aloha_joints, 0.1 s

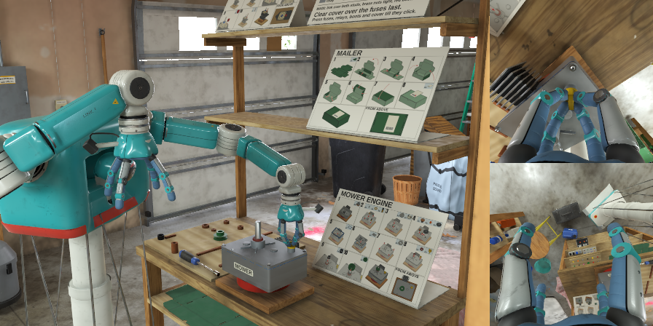R joints 71 73 -36 111 106 -115 -32, 388 -326 480, 0 1 -100, 0 100 1, 126, tips 0 -73 123, 72 0 123, 0 72 123, -72 0 123. L joints 71 41 -79 63 88 -73 -170, 567 256 177, 1 -2 -100, 90 -44 2, 10, tips 0 11 120, 12 0 124, 0 -12 121, -10 0 124. Torso joints 677. Base. Camera 906 -1187 751, -31 93 -21, 95 32 -2
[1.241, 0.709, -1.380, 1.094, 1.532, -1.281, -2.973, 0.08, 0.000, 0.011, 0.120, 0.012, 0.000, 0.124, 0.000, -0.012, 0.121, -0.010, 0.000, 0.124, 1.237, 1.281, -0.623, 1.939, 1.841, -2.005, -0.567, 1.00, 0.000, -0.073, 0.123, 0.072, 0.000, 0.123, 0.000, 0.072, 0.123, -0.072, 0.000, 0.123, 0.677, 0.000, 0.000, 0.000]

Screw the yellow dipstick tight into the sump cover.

[1.239, 0.715, -1.378, 1.103, 1.531, -1.282, -3.005, 0.00, 0.000, 0.007, 0.117, -0.002, 0.000, 0.116, 0.000, -0.003, 0.116, 0.004, 0.000, 0.116, 1.238, 1.281, -0.622, 1.941, 1.842, -2.005, -0.565, 1.00, 0.000, -0.073, 0.123, 0.072, 0.000, 0.123, 0.000, 0.072, 0.123, -0.072, 0.000, 0.123, 0.677, 0.000, 0.000, 0.000]
